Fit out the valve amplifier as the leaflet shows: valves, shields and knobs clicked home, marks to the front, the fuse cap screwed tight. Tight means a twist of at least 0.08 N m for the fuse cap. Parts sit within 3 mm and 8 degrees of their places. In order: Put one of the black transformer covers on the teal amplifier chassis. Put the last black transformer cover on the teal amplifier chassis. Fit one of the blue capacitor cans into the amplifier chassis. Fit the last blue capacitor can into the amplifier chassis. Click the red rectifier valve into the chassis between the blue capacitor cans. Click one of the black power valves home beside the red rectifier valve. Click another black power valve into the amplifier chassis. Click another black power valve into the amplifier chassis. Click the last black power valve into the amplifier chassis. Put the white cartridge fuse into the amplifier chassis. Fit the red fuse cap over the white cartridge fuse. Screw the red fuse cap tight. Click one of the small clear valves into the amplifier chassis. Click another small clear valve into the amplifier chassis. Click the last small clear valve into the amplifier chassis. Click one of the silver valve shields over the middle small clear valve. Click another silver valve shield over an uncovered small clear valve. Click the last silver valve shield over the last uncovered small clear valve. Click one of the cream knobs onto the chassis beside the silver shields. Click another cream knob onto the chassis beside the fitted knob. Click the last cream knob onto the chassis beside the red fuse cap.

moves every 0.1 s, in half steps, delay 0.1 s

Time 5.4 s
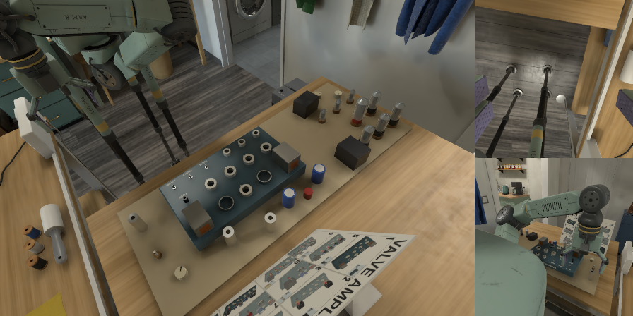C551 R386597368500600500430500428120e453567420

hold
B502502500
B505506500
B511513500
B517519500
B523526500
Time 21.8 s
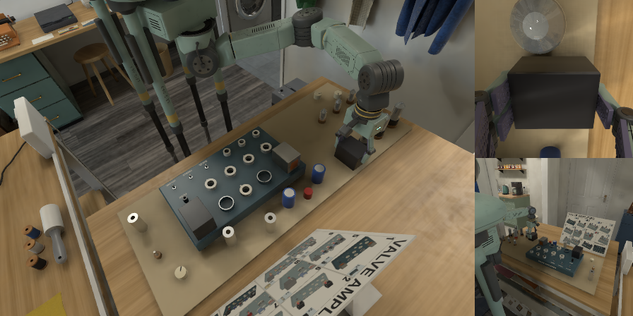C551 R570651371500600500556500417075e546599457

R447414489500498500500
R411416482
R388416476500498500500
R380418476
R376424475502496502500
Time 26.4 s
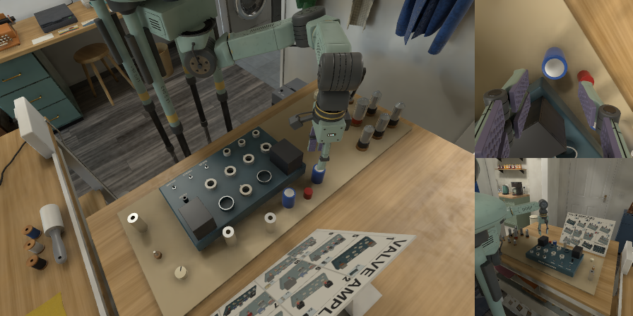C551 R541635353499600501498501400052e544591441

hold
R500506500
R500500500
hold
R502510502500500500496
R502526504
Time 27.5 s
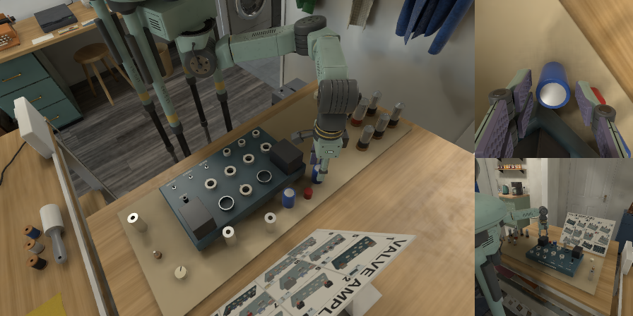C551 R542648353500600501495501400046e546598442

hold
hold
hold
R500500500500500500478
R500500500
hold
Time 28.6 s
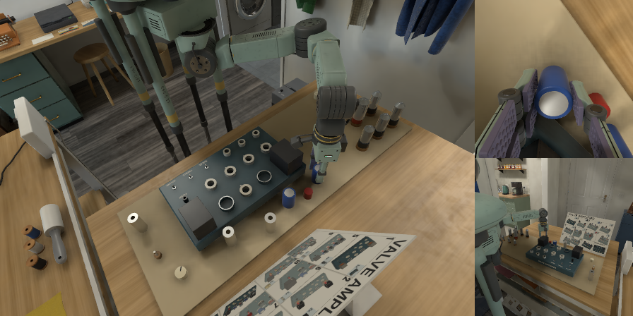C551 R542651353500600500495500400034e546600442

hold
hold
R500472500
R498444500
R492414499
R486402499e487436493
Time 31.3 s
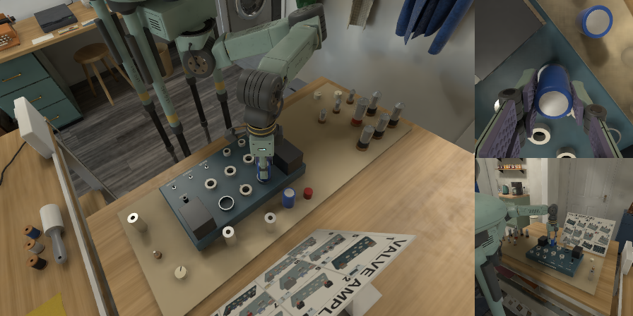C551 R504636347500600500494500400033e540585429

R500516500
R500510500
hold
hold
R500500500
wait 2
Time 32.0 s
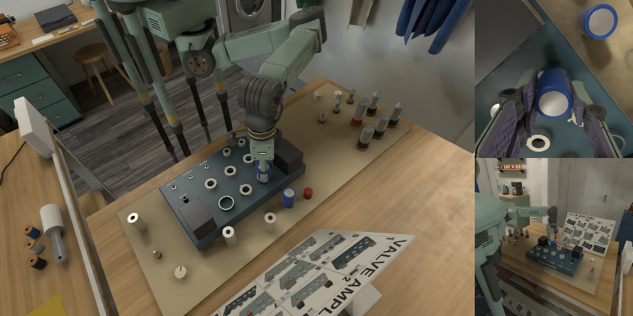C551 R504638347500600500495500400033e541586429

hold
R500500500500500500511
hold
hold
hold
R500490500
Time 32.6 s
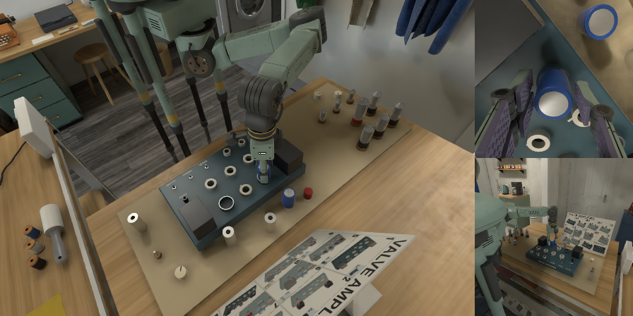C551 R504638347500600500495500400045e541586429

R500466500
R502446498500504500500
R509438493500516500500
R519448484500534500503
R535468471500558500500
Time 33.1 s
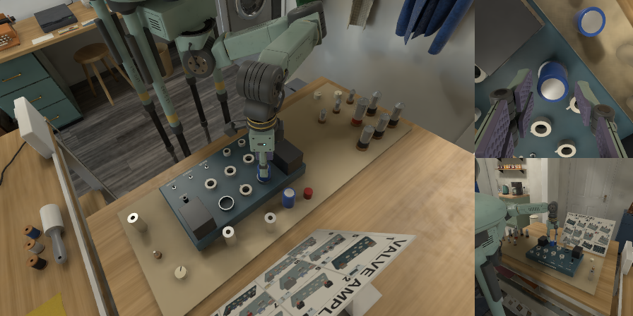C551 R504629347500600500490500400045e539583429

R543494462500578500505
R550510454500590500500
R548524458500584500500e496520472
R539546465500570498500e500522482
R530562475498554498500
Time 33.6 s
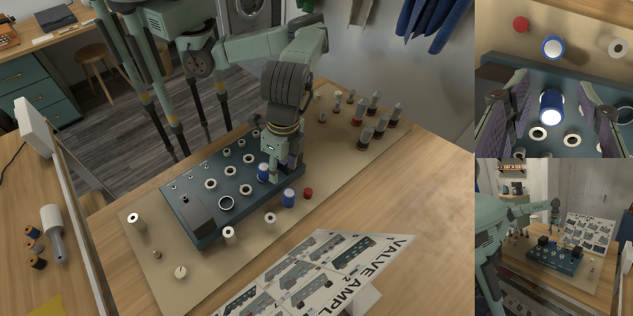C551 R515627338499600501432500426050e538587422

R517560485498532500500
R508544495498514500503
R502524498
hold
hold
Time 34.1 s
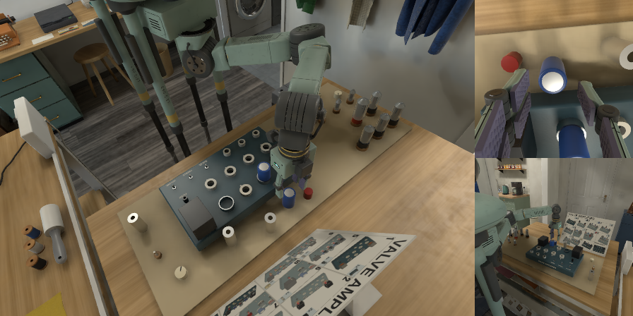C551 R519639334500600500415500447053e540594421

hold
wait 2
R500516502500500500495
R502532504502500500493
R502544504
R500544500500500500495
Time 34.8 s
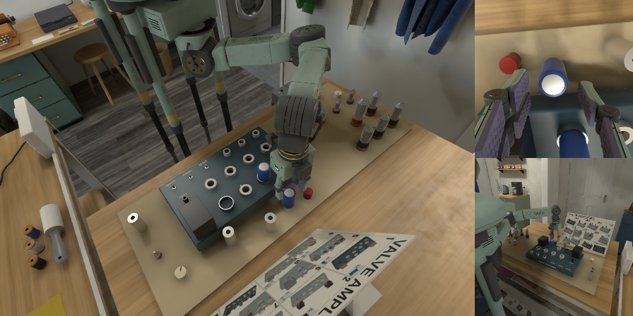C551 R519643334500600500415500447049e540595421

R498540500
R500530500
R500518500
hold
hold
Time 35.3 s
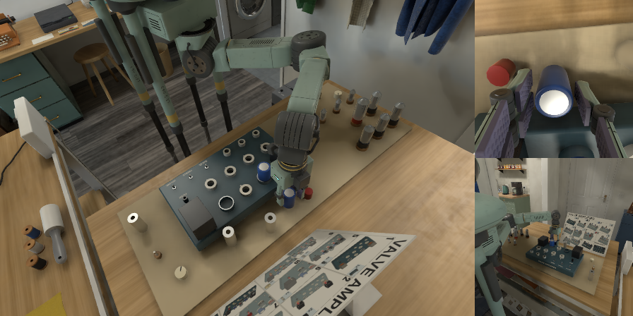C551 R519651334500600500415500447044e541599422

R500498500500500500479
hold
R500500500
hold
hold
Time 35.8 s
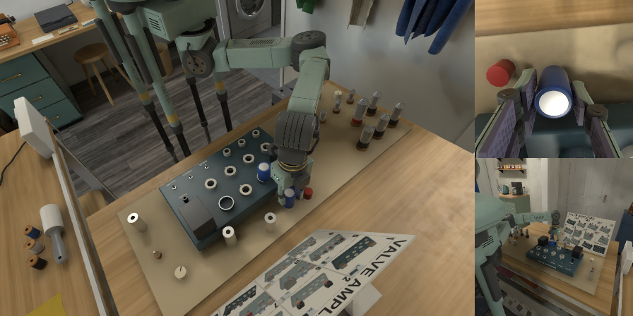C551 R519651334500600500415500447034e541599422

hold
hold
hold
R498474500
R494444499500502500500
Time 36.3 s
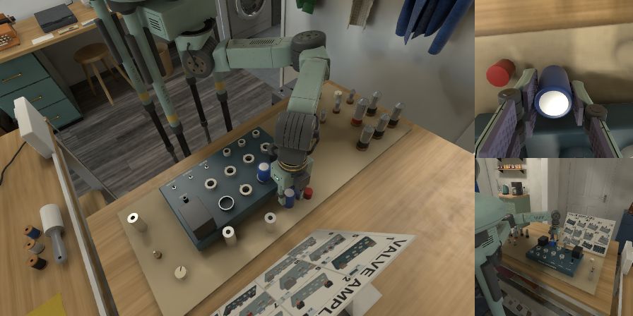C551 R519651334500600500415500447034e541599422

R476414496500508500500
R457406492500514500500
R423422487500524500500
R397446485500530500500
R377462481500536500500
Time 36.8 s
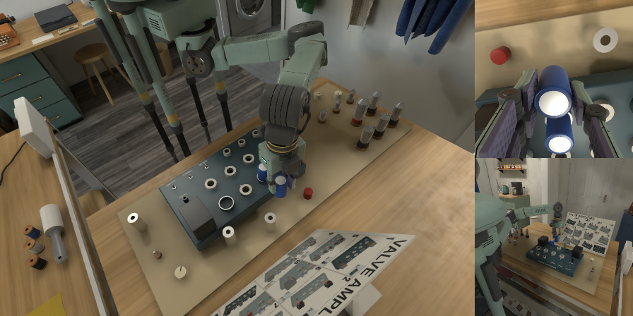C551 R511633333500600500411500455033e537590417

R379470482500536500500
R387476482500534500500
R407488486500528500500
R439508491500520502500
R466526495500510502500
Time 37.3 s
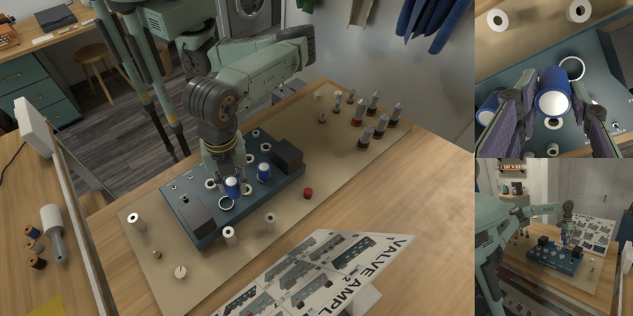C551 R482626329501600500401501483033e528585403

R490524499
hold
R500500500500500500500
hold
R500502500
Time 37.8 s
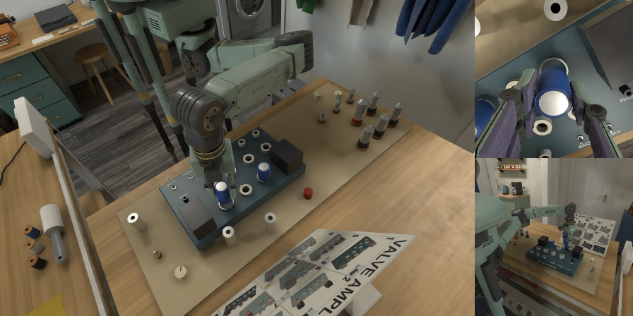C551 R477629328500600500401500488033e527587401

R502514500
R500526500
R500528500
R500524500
R500520500
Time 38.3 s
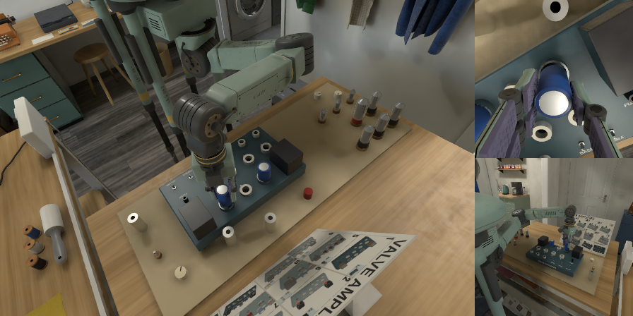C551 R477633328500600500401500488033e528589401

R500518500
R500518500
R502516500
R500510500
hold
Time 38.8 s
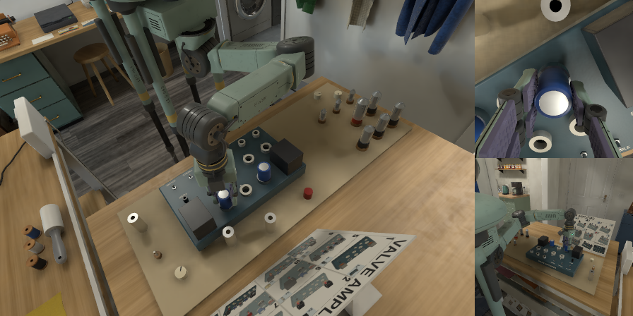C551 R477638328500600500401500488033e529592401

hold
R500500500
hold
hold
hold
R500500500500500500511
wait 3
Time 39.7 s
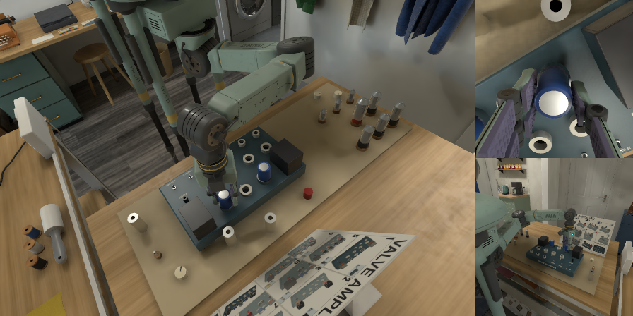C551 R477638328500600500401500488038e529592401

hold
hold
R500490500
R500464500
R506442505
R517432514500498500500
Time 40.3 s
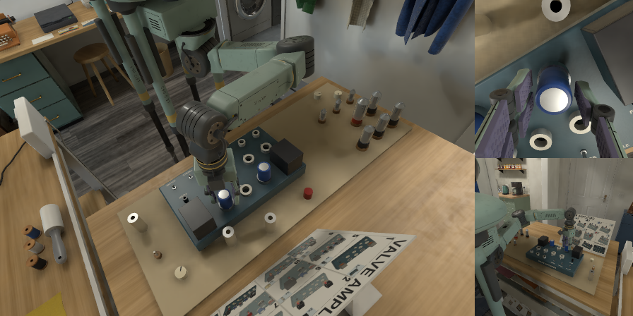C551 R478636328500600500401500488045e528590401

R537444531500492500500
R565466556500486500500
R592486578500482500503e550484601
R605496587502480500500e548476623
R605498589502480500500e540482624
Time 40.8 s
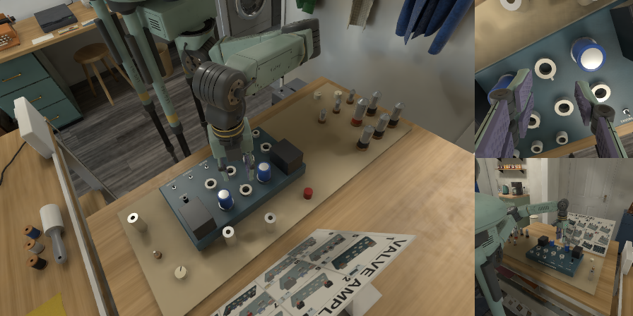C551 R490624339500600500402500480045e535585415

R605498589502478500500
R605498591500478500500
R605498589502480500500
R609498592502480500500e506496617
R607498589502480500503e492480616
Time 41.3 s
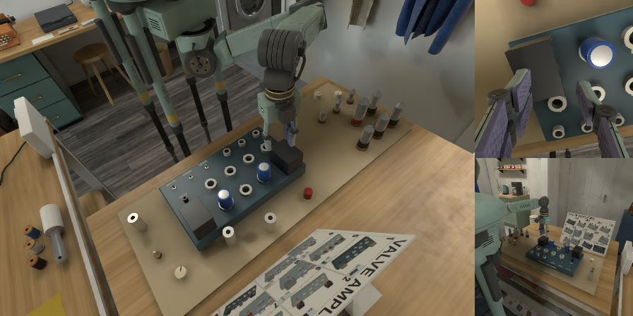C551 R517623362500600499408500462048e543585446

R609496592502478498500e488486611
R605496589500478500500e488504593
R607498589500478500500
R605498589502480498500
R609496592502480498503
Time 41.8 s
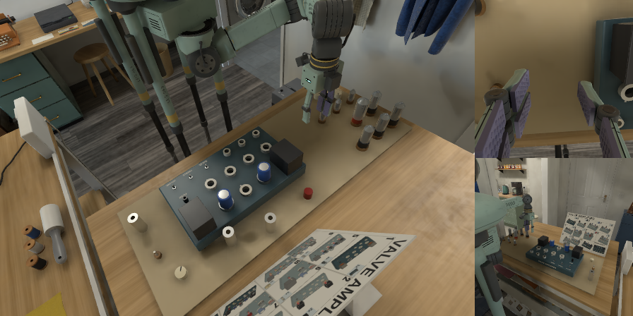C551 R544623385499600499416499445051e540584473

R607498591502478498500
R605500589500478500500
R595500580500480500500e483494539
R580506569500484498500e479476530
R554520545502490498500e484482521
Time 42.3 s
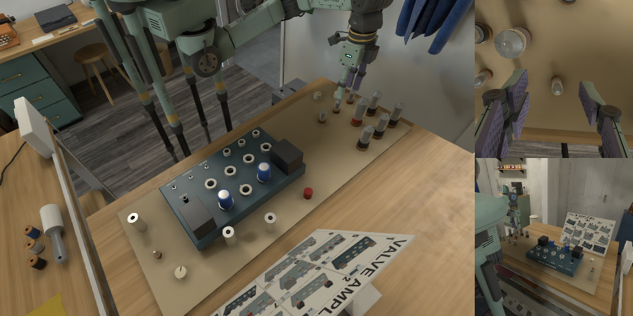C551 R571622408499600499428499431054e536587487

R530528525502494498500
R511520507
hold
hold
hold
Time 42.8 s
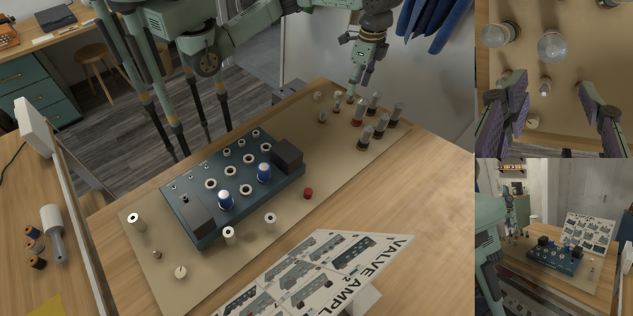C551 R579626414500600500432500427054e534585490

hold
R507502493500480500500
R515502487500458500496
R524506480500438500500
R528508478500428500494
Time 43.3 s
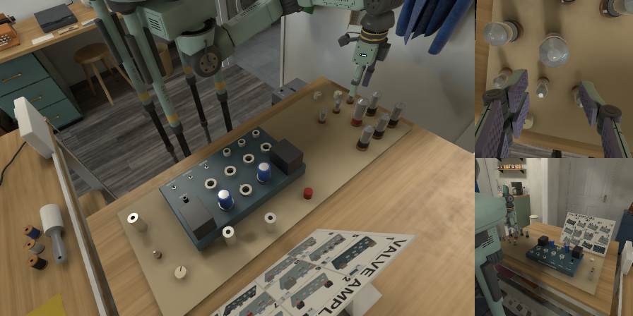C551 R580626413500600500442500418054e535584489

R526516480500432500500
R519526484500446498500
R511544489498468498500
R504556496
R502558500500498500500
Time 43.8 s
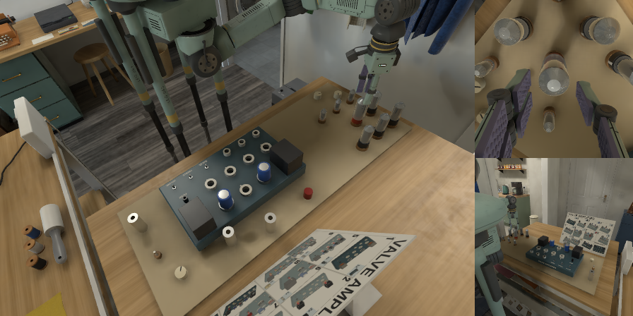C551 R586632408500600500489500401048e537585483

R500546500500500500479
R498526500
hold
hold
hold
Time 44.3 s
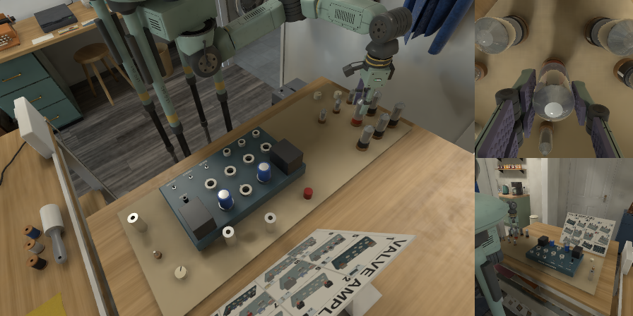C551 R586642409500600500490500400037e538589485

hold
hold
hold
R500470500
R496440496
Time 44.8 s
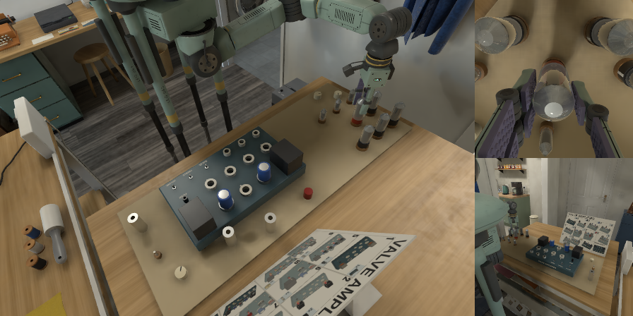C551 R586641409500600500490500400036e538589485

R476426480500494500500
R447432461500490500500
R419446439502486500500
R400454425500482500500
R391458418500478500500e495454459
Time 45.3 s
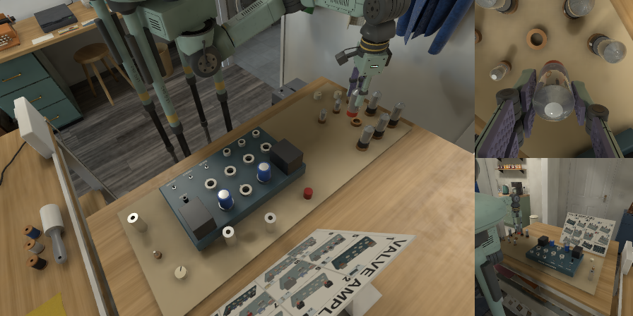C551 R573625399500600500498500400036e537581481

R389458418500478502500e494452453
R391458416500480502500e505476442
R389460416498480502500e508486434
R391462418500478502500e506488428
R389462418500478502500e505488418
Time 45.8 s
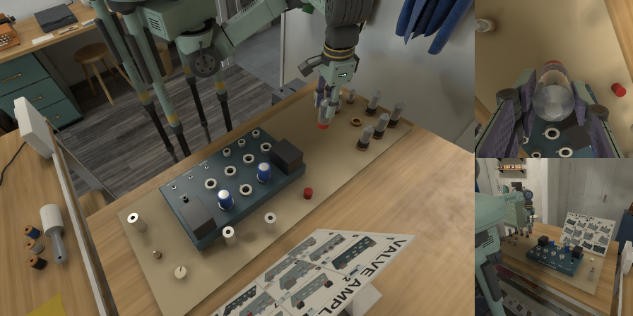C551 R545615378500600500517500401036e537572468

R389472416500478500500e501488414
R387484414498478500500e502500404
R387494416500478500500e494498401
R385498414500478502500e491504391
R383498412498478502500e482502388
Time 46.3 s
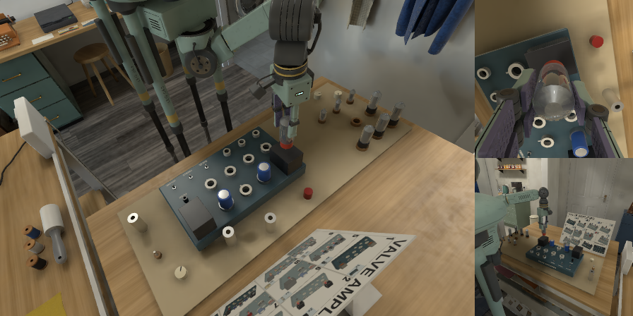C551 R519610359501600501534500406036e537570445

R391502416498480502500e473498395
R404522427498482500500e472502409
R425542443498484500500e486530425
R457554466e502544452
R481552484
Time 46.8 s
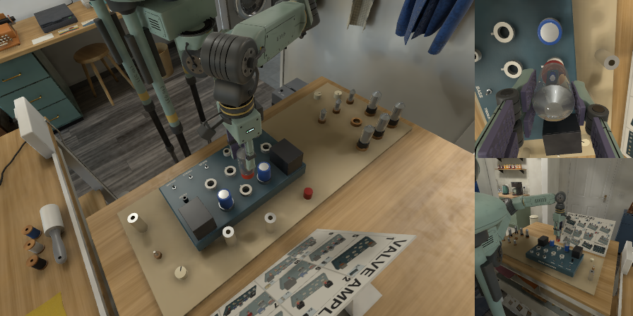C551 R492615339500600500551500414036e531571419

R496532498
hold
R502500500500498500500
hold
R500500500500500500500
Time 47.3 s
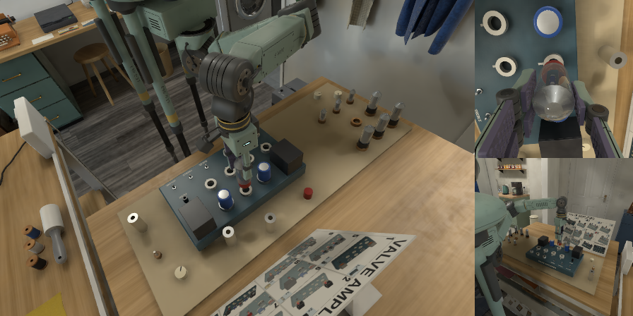C551 R491621338500600500551500414036e532576416

R500502500
R500512500
R500524500
R500526500
R500522500
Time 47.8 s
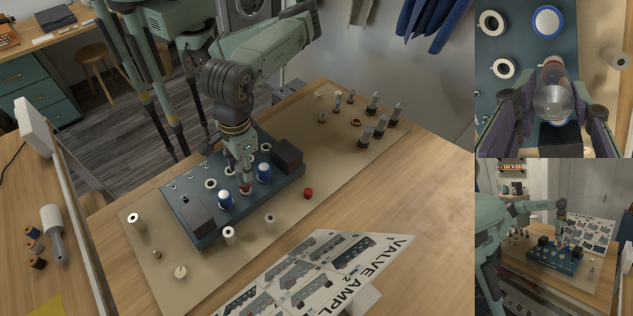C551 R490624338500600500551500414036e532577416

R500518502
R500516500
R500510500
hold
hold
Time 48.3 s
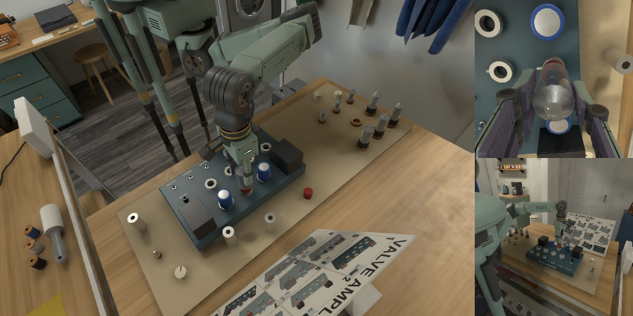C551 R490627338500600500551500414036e533579416

R500514500
R500520500
R500524500
R502526498
R502526498
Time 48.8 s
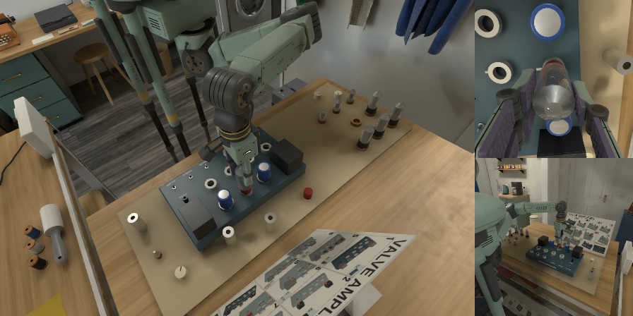C551 R490628338501600499551499414036e533579416

R502516500
R500506500
R500498500
R500496500
hold
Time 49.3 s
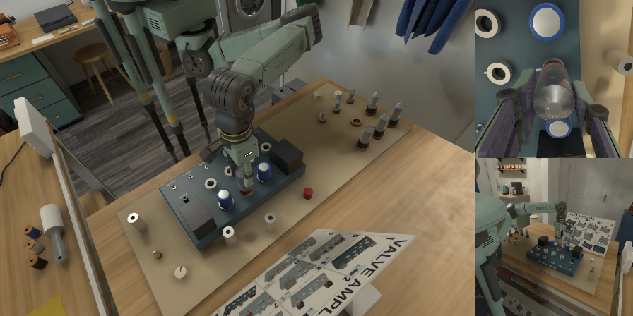C551 R490629338500600500551500414036e533579417

hold
R500500500
hold
hold
hold
R500500500500500500511
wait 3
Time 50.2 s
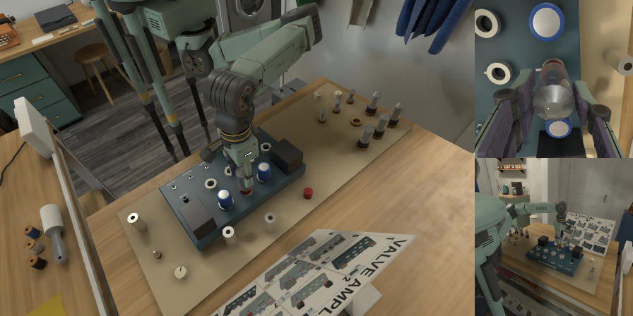C551 R490629338500600500551500414043e533579416

R500488500
R500458500
R502432500
R508418505500504500500
R525430512500512500500
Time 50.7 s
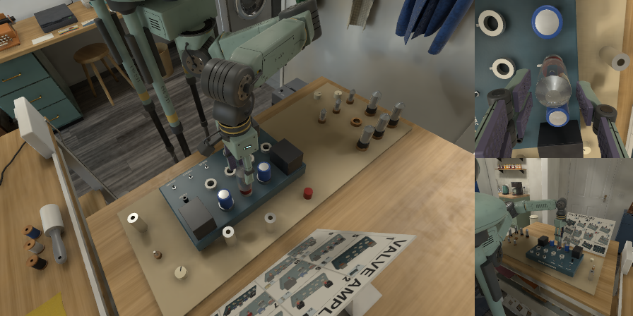C551 R491621338500600500551500414047e532576417

R558464531502526500500
R588496548502538500500
R613514560500548500500
R623518567500554500500
R625520567500556500500e528522593
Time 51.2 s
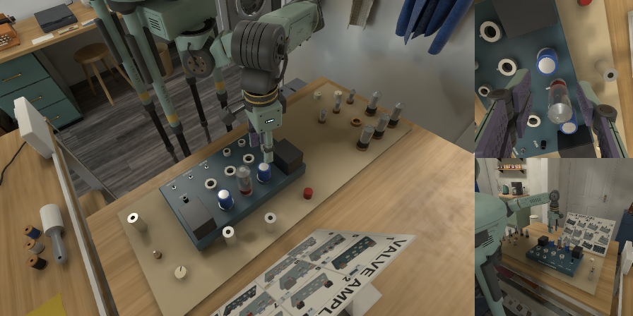C551 R507613346500600500528500404047e537578428

R625522567502558498500e518510592
R625520569500558498500e508498589
R625520569500558500500e509512579
R627520569500556500500e504506575
R625522567502556498500e501506560
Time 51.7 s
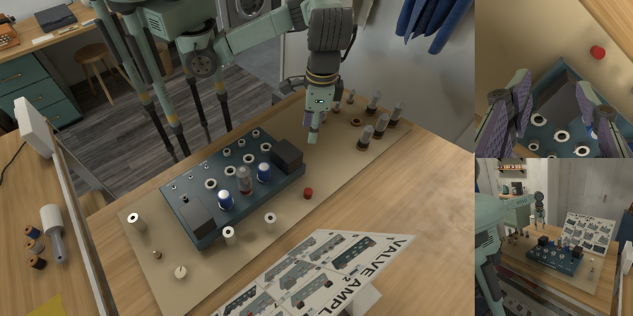C551 R539618364499600500478499402047e542582451

R625520565500556498500e502516550
R623522565500556498500e505528541
R615522562500554498500e503526532
R598524553500546498500e504524520
R567532536500530498500
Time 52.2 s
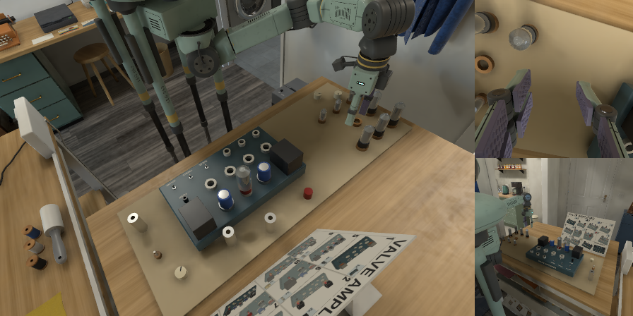C551 R570624381499600500435499424047e543587463

R535536517502516498500
R512524505
R502506498500502498500
hold
hold
